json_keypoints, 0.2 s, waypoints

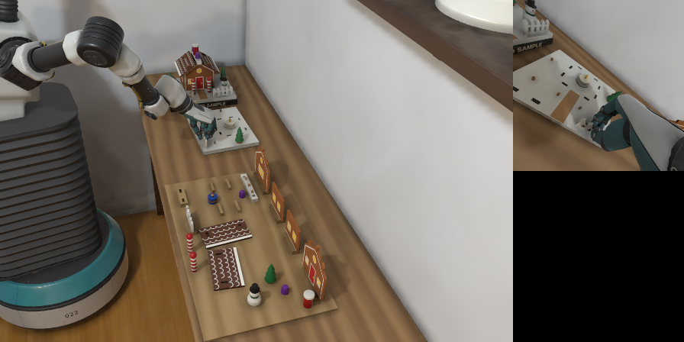R 547 -317 46, 1 1 -100, 99 -16 1, 1, tips 15 38 124, 24 54 125, 7 55 125, -10 43 56, -22 42 51. Base. Camera 41 -1616 955, 38 70 -60, 89 -46 3
{"arm": {"points": [545.9, -318.4, 166.4, 536.9, -315.5, 46.4, 557.6, -318.9, 46.6], "thumb": [14.5, 38.3, 124.1], "index": [23.7, 53.9, 125.3], "middle": [6.6, 54.8, 125.0], "ring": [-10.0, 43.1, 55.7], "little": [-21.9, 42.0, 50.8]}, "base": [0.0, 0.0, 0.000]}

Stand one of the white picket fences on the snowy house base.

{"arm": {"points": [546.0, -318.5, 164.0, 537.6, -315.7, 43.9, 557.3, -318.9, 44.1], "thumb": [14.8, 47.4, 121.1], "index": [22.6, 48.9, 123.5], "middle": [5.8, 50.7, 122.8], "ring": [-10.1, 43.4, 55.6], "little": [-21.6, 42.0, 50.7]}, "base": [-0.1, -0.2, 0.000]}
